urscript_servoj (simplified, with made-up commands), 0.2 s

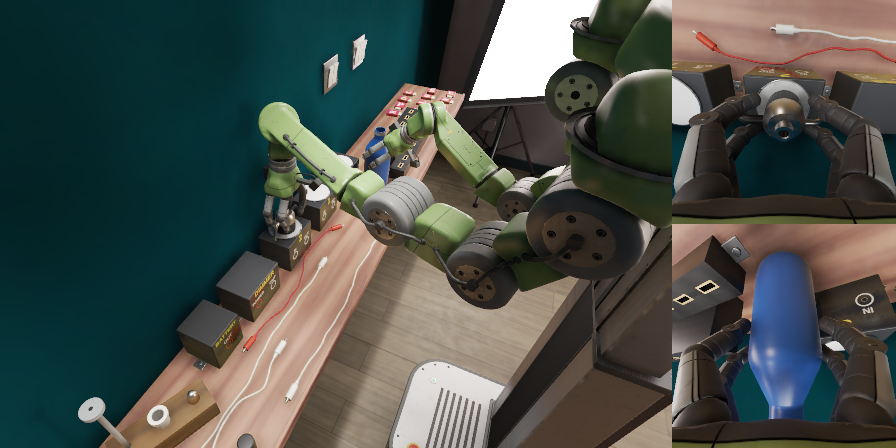R joints 22 -30 54 92 152 90 65, 517 -380 105, 59 -26 -76, 41 91 0, 73, tips 19 -43 146, 18 46 147, -18 48 147, -18 -45 147. L joints -18 29 50 28 130 134 60, 614 22 134, 1 0 -100, -3 100 0, 52, tips 19 34 146, 18 -34 146, -18 -32 146, -18 32 146. Torso joints 746. Base. Camera 214 621 766, 30 -67 -68, -91 -42 2
right: servoj([0.3830, -0.5181, 0.9387, 1.6033, 2.6514, 1.5715, 1.1416])
right: rq_move(107)
right: set_thumb([0.019, -0.043, 0.146])
right: set_index([0.018, 0.046, 0.147])
right: set_middle([-0.018, 0.048, 0.147])
right: set_ring([-0.018, -0.045, 0.147])
left: servoj([-0.3191, 0.5025, 0.8659, 0.4856, 2.2759, 2.3307, 1.0554])
left: rq_move(151)
left: set_thumb([0.019, 0.034, 0.146])
left: set_index([0.018, -0.034, 0.146])
left: set_middle([-0.018, -0.032, 0.146])
left: set_ring([-0.018, 0.032, 0.146])
set_torso([0.746])
set_base([0.000, 0.000, 0.0000])

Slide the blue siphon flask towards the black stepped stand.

right: servoj([0.3826, -0.5191, 0.9386, 1.6042, 2.6511, 1.5710, 1.1420])
right: rq_move(68)
right: set_thumb([0.019, -0.054, 0.146])
right: set_index([0.018, 0.054, 0.146])
right: set_middle([-0.018, 0.057, 0.147])
right: set_ring([-0.018, -0.055, 0.146])
left: rq_move(154)
left: set_thumb([0.018, 0.032, 0.146])
left: set_index([0.018, -0.033, 0.146])
left: set_middle([-0.018, -0.033, 0.146])
left: set_ring([-0.018, 0.033, 0.146])
set_base([0.000, 0.000, 0.0002])
